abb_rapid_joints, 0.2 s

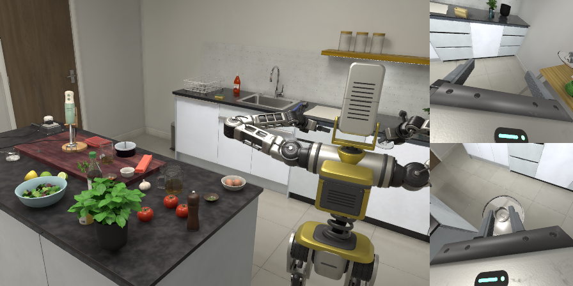R joints 143 60 -117 133 -93 47 46, 417 -122 302, 65 44 -62, 56 -83 0, 31. L joints 138 79 -123 135 -111 31 40, 449 183 307, 78 -53 -34, -56 -83 0, 110. Torso joints 473. Base. Camera -1272 -30 831, 85 39 -36, 43 -90 3
T_ROB_R: MoveAbsJ [143.1,60.1,-117.5,133.2,-93.2,47.2,46.5], vmax, fine, tool0;
T_ROB_R: g_MoveTo 31.1;
T_ROB_L: MoveAbsJ [138.0,79.2,-122.9,134.6,-111.3,31.0,40.1], vmax, fine, tool0;
T_ROB_L: g_MoveTo 110.0;
Set_torso [472.8];
Set_base [0.0,0.0,0.0];

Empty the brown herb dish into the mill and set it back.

T_ROB_R: MoveAbsJ [143.0,59.9,-117.5,133.0,-93.1,47.1,46.3], vmax, fine, tool0;
T_ROB_R: g_MoveTo 21.1;
T_ROB_L: MoveAbsJ [137.8,78.9,-123.0,134.3,-111.3,30.7,40.0], vmax, fine, tool0;
Set_base [38.3,0.0,0.0];
